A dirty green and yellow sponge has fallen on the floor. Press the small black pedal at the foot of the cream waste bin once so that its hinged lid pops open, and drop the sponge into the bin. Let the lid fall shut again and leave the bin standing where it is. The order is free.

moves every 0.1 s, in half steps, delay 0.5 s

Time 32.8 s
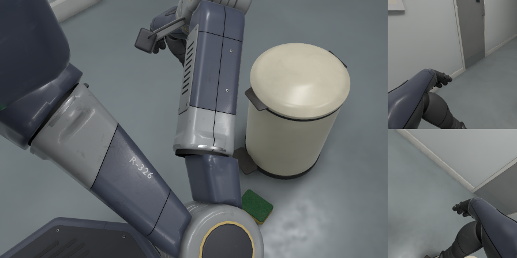C557 R483617367500600500438500579096t515488623i521606624m504606625r487607622l472604602e497595278 L353600326544581538517533407096t515512623i521394624m504394625r487393622l472396602e366625244

hold
R500502500 L499504498
R500512500e500512500 L499512498e500512500
R499524498e500526500 L500524500e500526503
R499534498e500536500 L500534500e498536501
R502542499e497542500 L500544500e502538493
R502548499e495544497 L499550498e506540488
R499544498e497542497 L500544497e502540493
R499538498e500540500 L499538498e500540500
R499538498e500538500 L500538500e500540500
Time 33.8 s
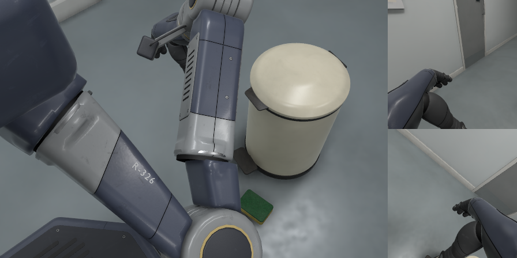C557 R483621367500600500438500579096t515488623i521606624m504606625r487607622l472604602e496598278 L353604326544581538517533407096t515512623i521394624m504394625r487393622l472396602e366628244

R500538500e500540500 L500540500e500540500
R500540500e500540500 L499540498e500540500
R499536498e501538502 L499536498e500540503
R499536498e500538500 L499536498e498540501
R500536500e500538500 L500538500e500540500
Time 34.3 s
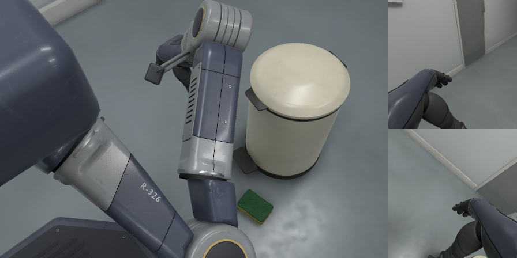C557 R483633367500600500438500579096t515488623i521606624m504606625r487607622l472604602e496610278 L353616326544581538517534407096t515512623i521394624m504394625r487393622l472396602e366639242

R500536500e500538500 L502538499e500540500
R500536500e500538500 L502538499e500540500
R499538498e500540500 L499540498e500540500
R499540498e500540500 L499540498e500540500
R500536500e502538499 L499536498e498540504
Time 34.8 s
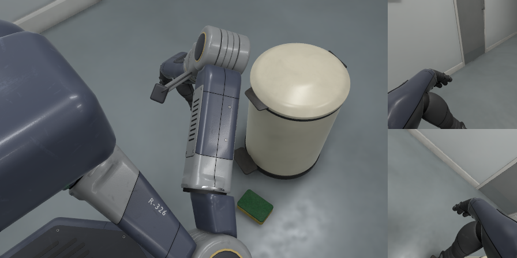C557 R483645367500600500438500579096t515488623i521606624m504606625r487607622l472604602e496621278 L352627326544581538517533407096t515512623i521394624m504394625r487393622l472396602e366650242

R500528500e506534501 L500528500e496540514
R500516500e506524501 L500516500e496530514
hold
L499500498
hold
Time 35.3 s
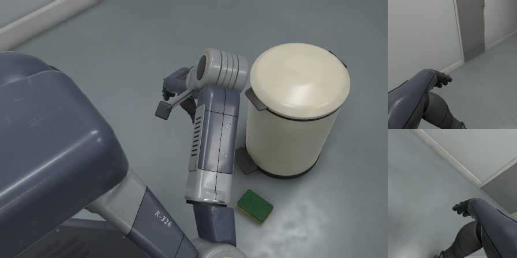C557 R483656367500600500438500579096t515488623i521606624m504606625r487607622l472604602e496632278 L353639326544581538517533407096t515512623i521394624m504394625r487393622l472396602e366661242

hold
hold
hold
Rr500497501
Ri501500500m501500500r500476499l501488505
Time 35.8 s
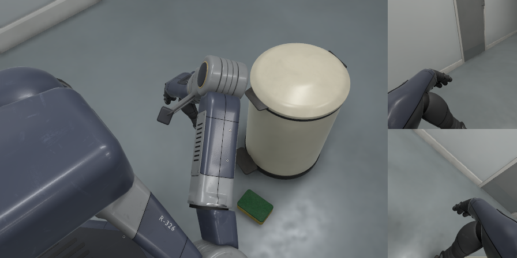C557 R483658367500600500438500579096t515488623i521606624m504606625r487607622l472604602e497637279 L353641326544581538517533407096t515512623i521394624m504394625r487393622l472396602e365667244

Ri502500500m502500500r501442481l504457504
Ri502500500r502440455l507437480
Rr503463450l506450456
Rl503478458
Rr501499489l500498477
Rr500500498l500501492
R502506499500502497500t500505501i500492501m500494500r500500496l500501496e492510499
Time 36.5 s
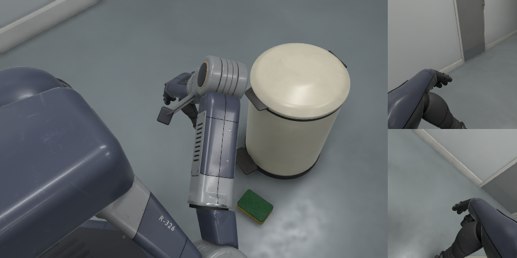C557 R483659367500600500438500579096t515488623i522605624m505606625r488562613l474574609e497637279 L353642326544581538517533407096t515512623i521394624m504394625r487393622l472396602e366667244

R509528498501508494500t500511501m500489500e467536501
R515546496500516490500t500508501i501493501e451544493
R517556496499522486500t500506500i501496500
R519560498499524483500t500504501i500497500
R519562498501526482500t500501500i500500499
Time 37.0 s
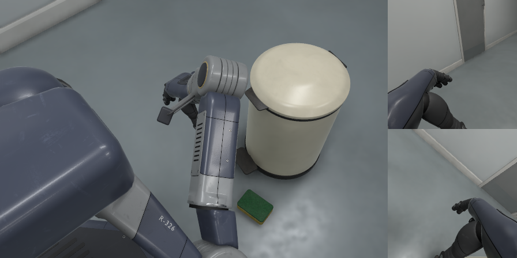C557 R483659367500600500439500579096t515488623i523605624m506606625r490540570l478538561e497637279 L353642326544581538517533407096t515512623i521394624m504394625r487393622l472396602e366667244

R519562498501528482500i499500500
R519558498499530480500i500500501
R517554496499530480500i500499500
R516552497501528479500
R517552499501528479500
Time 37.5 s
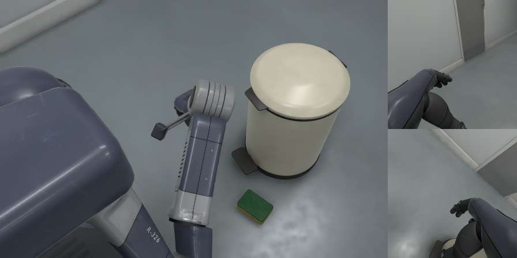C557 R488673367512599498455507589080t515499625i524595625m506596625r490540566l478539560e485645276 L353642326544581538517533407096t515512623i521394624m504394625r487393622l472396602e366667244

R517552499499528480500
R517552496499528480500
R517550496499528480500
R519550498499528480500
R519552498499528480500
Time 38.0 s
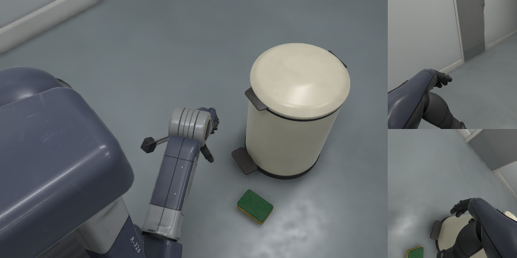C557 R494689366529595492483513598081t515499624i524594625m506596625r490540566l478539560e471651272 L353642326544581538517533407096t515512623i521394624m504394625r487393622l472396602e366667244

R517552496499528480500
R519552498501530479500
R519554498502530480500
R520556496501528482500
R523556497499528480500
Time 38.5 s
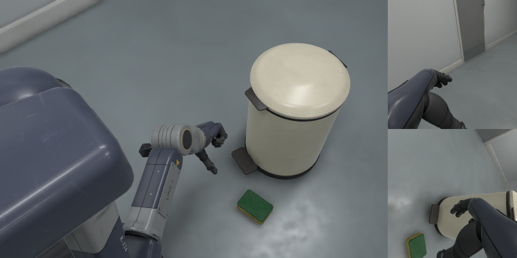C557 R499704365543588481513515598081t515499624i524594625m506596625r490540566l478539560e461655273 L352642326544581538517533407096t515512623i521394624m504394625r487393622l472396602e366667244

R523558497499528480500
R523560494501526482500
R523556494499524483500
R523552494499520486500
R521546494501516489500
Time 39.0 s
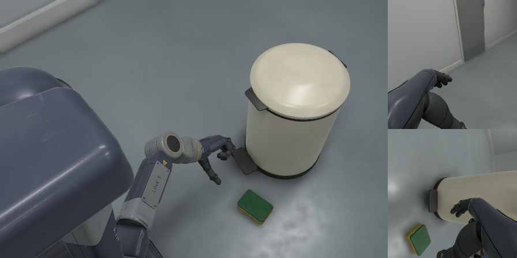C557 R505719364551580468543509590081t515499624i524594625m506596625r490540566l478539560e453660280 L352642326544581538517533407096t515512623i521394624m504394625r487393622l472396602e366667244

R515534496501512492500
R507516497
R502504499
hold
hold
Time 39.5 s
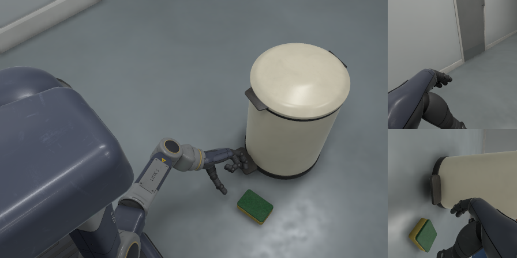C557 R511735362554571455563502578081t515499624i524594625m506595625r490540566l478539560e448665294 L352642326544581538517533407096t515512623i521394624m504394625r487393622l472396602e366667244

R507518492t500501500i500498500
R514540486t500506501i500496501m500497500r500501499l501500499
R519554482t500502500i500499500l501500500
R519556482t500504500i500498500
R519554482t500499500i500501500
R516548485
